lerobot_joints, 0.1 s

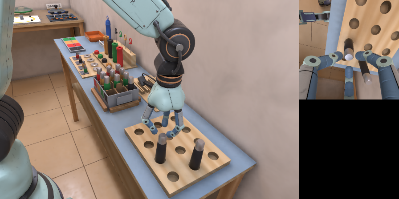R joints 39 3 121 9 49 -7, 282 -229 129, 0 1 -100, 79 -61 0, 30, tips 0 -23 146, 20 12 146, -20 12 146. Torso joints 200. Base. Camera -93 -438 518, 68 47 -57, 60 -80 5
{"j1.pos": 39.0, "j2.pos": 2.8, "j3.pos": 120.6, "j4.pos": 9.2, "j5.pos": 48.9, "j6.pos": -6.9, "grip.pos": 21, "thumb_x.pos": 0.0, "thumb_y.pos": -23.4, "thumb_z.pos": 146.4, "index_x.pos": 20.2, "index_y.pos": 11.6, "index_z.pos": 146.3, "middle_x.pos": -19.8, "middle_y.pos": 11.6, "middle_z.pos": 146.4, "t1.pos": 199.6, "forward.pos": 0.0, "left.pos": 0.0, "turn_left.pos": 0.0}

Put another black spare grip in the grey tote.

{"j1.pos": 39.1, "j2.pos": 3.0, "j3.pos": 120.6, "j4.pos": 8.7, "j5.pos": 48.6, "j6.pos": -6.8, "grip.pos": 22, "thumb_x.pos": 0.0, "thumb_y.pos": -23.6, "thumb_z.pos": 146.5, "index_x.pos": 20.5, "index_y.pos": 11.7, "index_z.pos": 146.4, "middle_x.pos": -20.1, "middle_y.pos": 11.6, "middle_z.pos": 146.5, "t1.pos": 199.6, "forward.pos": 0.1, "left.pos": 0.0, "turn_left.pos": 0.0}
